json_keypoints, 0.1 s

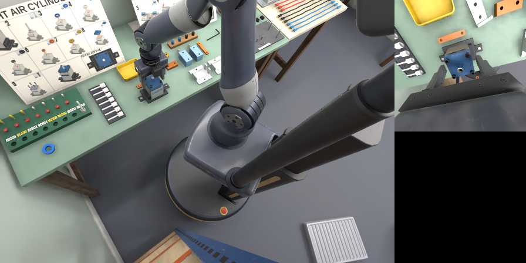R 413 -4 887, 0 0 -100, -39 -92 0, 74. Base. Camera 76 396 1608, 10 -40 -91, -85 -52 13
{"arm": {"points": [413.2, -4.5, 1007.0, 431.5, 38.6, 887.0, 395.1, -47.6, 887.0]}, "base": [0.0, 0.0, 0.000]}

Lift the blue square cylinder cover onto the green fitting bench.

{"arm": {"points": [413.9, -4.1, 1007.6, 424.3, 20.5, 887.6, 403.4, -28.8, 887.6]}}
